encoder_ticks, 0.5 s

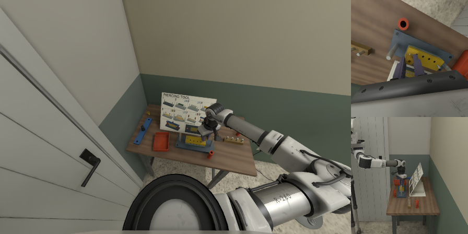R joints 84 91 -103 120 -95 78 -169, 617 -174 103, 0 0 -100, -42 91 0, 20. Torso joints 609. Base. Head 0 49. Camera 248 0 712, 66 0 -75, 0 -100 0
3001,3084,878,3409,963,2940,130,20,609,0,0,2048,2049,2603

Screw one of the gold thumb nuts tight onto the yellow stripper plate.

3003,3082,874,3411,959,2938,131,0,609,0,0,2048,2049,2603
